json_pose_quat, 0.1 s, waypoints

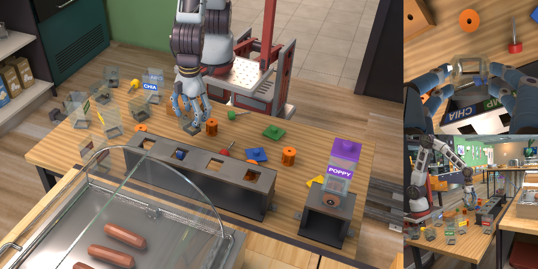R 741 170 121, 1 1 -100, 27 96 1, 51, tips 18 -34 146, 18 33 146, -18 33 146, -18 -34 146. Base. Camera 1538 699 865, -65 -40 -65, -52 86 -1
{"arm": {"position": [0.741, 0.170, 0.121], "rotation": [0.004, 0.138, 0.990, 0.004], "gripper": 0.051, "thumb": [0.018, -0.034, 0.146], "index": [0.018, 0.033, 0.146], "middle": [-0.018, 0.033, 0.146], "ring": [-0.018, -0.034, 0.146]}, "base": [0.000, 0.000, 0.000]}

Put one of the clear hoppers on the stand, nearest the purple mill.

{"arm": {"position": [0.751, 0.192, 0.154], "rotation": [0.005, 0.215, 0.976, 0.012], "gripper": 0.036, "thumb": [0.018, -0.002, 0.134], "index": [0.018, -0.012, 0.126], "middle": [-0.018, -0.013, 0.126], "ring": [-0.018, 0.013, 0.125]}}
